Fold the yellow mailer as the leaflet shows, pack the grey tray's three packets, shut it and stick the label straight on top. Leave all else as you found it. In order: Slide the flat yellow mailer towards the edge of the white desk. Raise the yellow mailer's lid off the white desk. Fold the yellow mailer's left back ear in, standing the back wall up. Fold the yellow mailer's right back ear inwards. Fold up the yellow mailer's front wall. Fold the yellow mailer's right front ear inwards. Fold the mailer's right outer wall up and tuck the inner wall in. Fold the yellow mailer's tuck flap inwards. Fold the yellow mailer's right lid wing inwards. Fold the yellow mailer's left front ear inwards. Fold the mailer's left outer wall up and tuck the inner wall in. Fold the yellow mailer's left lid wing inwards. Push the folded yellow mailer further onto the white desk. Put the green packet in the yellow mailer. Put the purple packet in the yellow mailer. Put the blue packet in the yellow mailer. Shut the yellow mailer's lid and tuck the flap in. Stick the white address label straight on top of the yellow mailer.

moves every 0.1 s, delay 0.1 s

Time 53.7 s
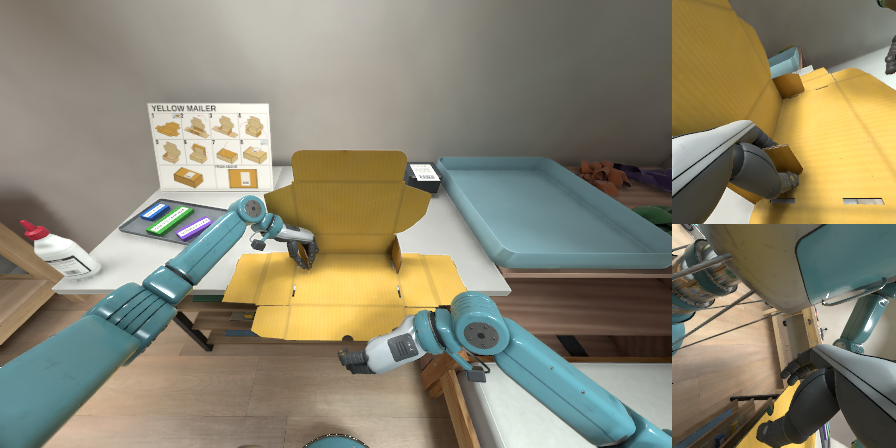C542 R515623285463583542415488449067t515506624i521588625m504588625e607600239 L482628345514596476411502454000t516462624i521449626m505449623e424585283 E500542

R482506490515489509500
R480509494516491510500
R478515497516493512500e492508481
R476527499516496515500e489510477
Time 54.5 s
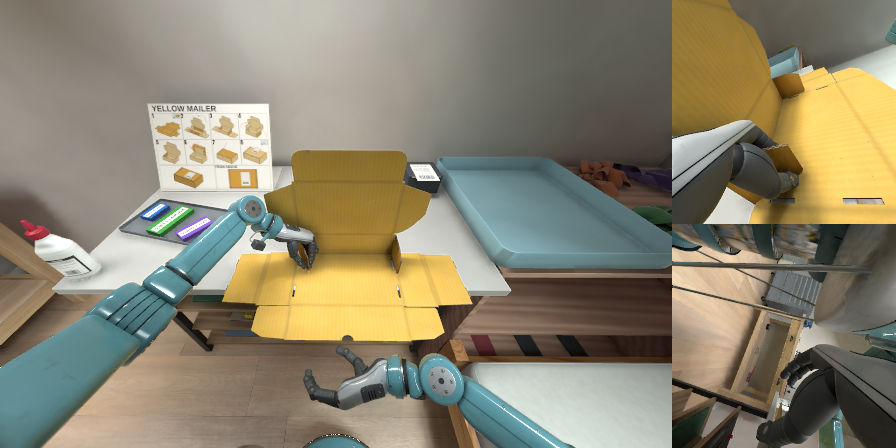C542 R495636286436544563426488433067t515506624i521588625m504588625e597608229 L482628345514596476411502454000t516462624i521449626m505449623e424585283 E500542

R492485517500500500500
R498473513
R500464513
R500463519497500497500
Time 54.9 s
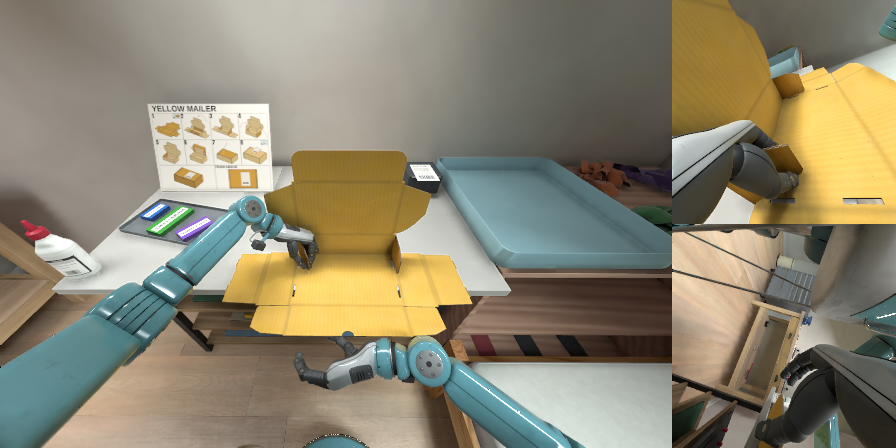C542 R493626291436544563426487434066t518507624i521588625m504588625e596608234 L481628345515596476411502454000t516462624i521449626m505449623e424585284 E500542

R499466526493500493500t496499500
R499473533490499488500t495499500
R499480538487499485500t494500500
R500489540485500484500
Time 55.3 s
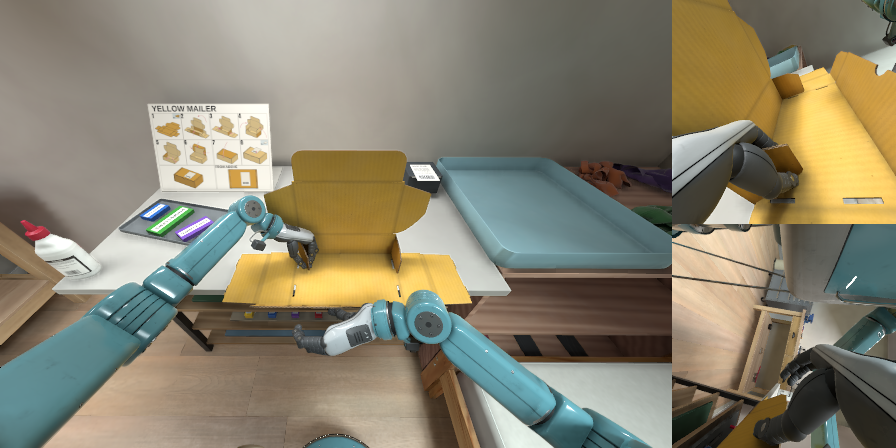C542 R493616300442558557425489435066t519507625i521588625m504588625e593607247 L482628345515596476411502454000t516462624i521449626m505449623e424585284 E500542

R502497539484500484500t492498499e477484549
R504503535486500486500
R506507529489500488500t493495499
R505506519494500492500t494492499
